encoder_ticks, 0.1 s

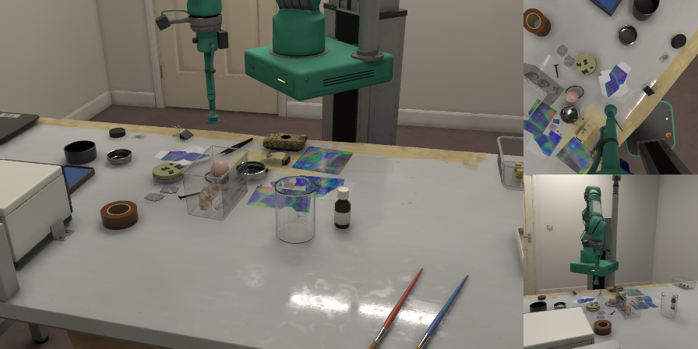R joints -35 12 27 94 -14 55 20, 472 290 79, -1 0 -100, 0 -100 0, 40. Torso joints 497. Camera 962 1408 539, -43 -79 -44, -87 49 -3
1652,2188,2360,3112,1891,2671,2273,40,497

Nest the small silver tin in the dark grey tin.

1703,2239,2342,3057,1875,2694,2220,40,497
